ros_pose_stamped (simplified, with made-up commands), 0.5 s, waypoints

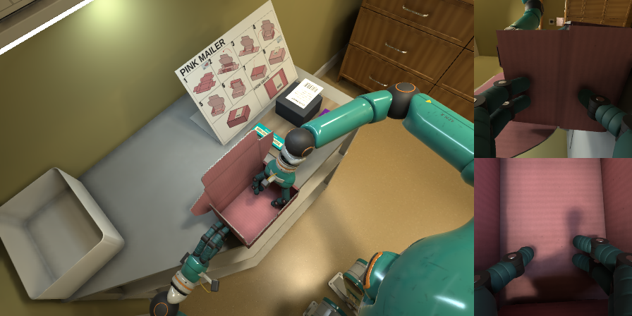R 479 17 23, 5 44 -90, 100 4 7, 43, tips 0 -31 146, 12 30 147, -12 30 147. L 477 188 82, 14 -99 6, 1 -6 -100, 54, tips 0 37 145, 12 -34 147, -12 -33 147. Base. Camera 291 210 792, 40 -25 -88, -68 -73 -10
right_pose: {position: {x: 0.4790, y: 0.0172, z: 0.0226}, orientation: {x: -0.668, y: -0.710, z: -0.180, w: 0.135}}
right_gripper: {position: 0.0435}
right_thumb: {thumb_x: 0.0000, thumb_y: -0.0306, thumb_z: 0.1455}
right_index: {index_x: 0.0115, index_y: 0.0303, index_z: 0.1467}
right_middle: {middle_x: -0.0115, middle_y: 0.0296, middle_z: 0.1466}
left_pose: {position: {x: 0.4770, y: 0.1878, z: 0.0818}, orientation: {x: -0.046, y: 0.682, z: -0.728, w: 0.052}}
left_gripper: {position: 0.0538}
left_thumb: {thumb_x: 0.0000, thumb_y: 0.0373, thumb_z: 0.1448}
left_index: {index_x: 0.0115, index_y: -0.0339, index_z: 0.1466}
left_middle: {middle_x: -0.0115, middle_y: -0.0334, middle_z: 0.1468}
base: {forward: 0.0000, left: 0.0000, turn_left: 0.000}

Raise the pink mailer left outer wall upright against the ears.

right_pose: {position: {x: 0.4769, y: 0.0164, z: 0.0084}, orientation: {x: -0.668, y: -0.710, z: -0.168, w: 0.144}}
right_gripper: {position: 0.0565}
right_thumb: {thumb_x: 0.0000, thumb_y: -0.0366, thumb_z: 0.1455}
right_index: {index_x: 0.0115, index_y: 0.0298, index_z: 0.1462}
right_middle: {middle_x: -0.0115, middle_y: 0.0431, middle_z: 0.1496}
left_pose: {position: {x: 0.4777, y: 0.1839, z: 0.0773}, orientation: {x: -0.037, y: 0.701, z: -0.711, w: 0.039}}
left_gripper: {position: 0.0265}
left_thumb: {thumb_x: 0.0000, thumb_y: 0.0196, thumb_z: 0.1423}
left_index: {index_x: 0.0115, index_y: -0.0198, index_z: 0.1441}
left_middle: {middle_x: -0.0115, middle_y: -0.0199, middle_z: 0.1443}
base: {forward: -0.0001, left: -0.0001, turn_left: 0.000}
